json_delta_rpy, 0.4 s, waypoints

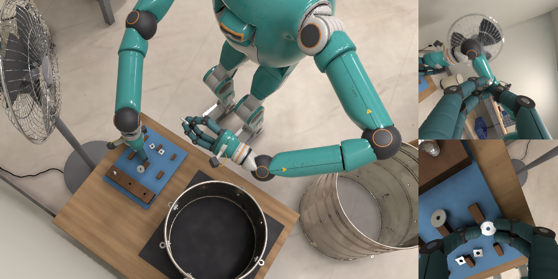R 591 30 -1, 0 0 -100, -19 -98 0, 18, tips 0 -19 130, 12 16 131, -12 16 131. L 471 161 259, 27 -96 7, -38 -4 93, 0, tips 0 6 144, 12 -7 146, -12 -1 145. Base. Camera 753 484 1253, -27 -24 -93, -73 68 4

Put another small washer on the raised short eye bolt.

{"right": {"position": {"x": -0.1, "y": -0.1, "z": 6.0}, "grip": 0.02, "thumb": {"thumb_x": 0.0, "thumb_y": 3.5, "thumb_z": -1.2}, "index": {"index_x": 0.0, "index_y": -3.2, "index_z": -1.1}, "middle": {"middle_x": 0.0, "middle_y": -3.2, "middle_z": -1.1}}, "left": {"position": {"x": 0.2, "y": -0.1, "z": -0.2}, "thumb": {"thumb_x": 0.0, "thumb_y": -9.5, "thumb_z": -4.6}, "index": {"index_x": 0.0, "index_y": 8.4, "index_z": -4.4}, "middle": {"middle_x": 0.0, "middle_y": 6.3, "middle_z": -2.8}}}
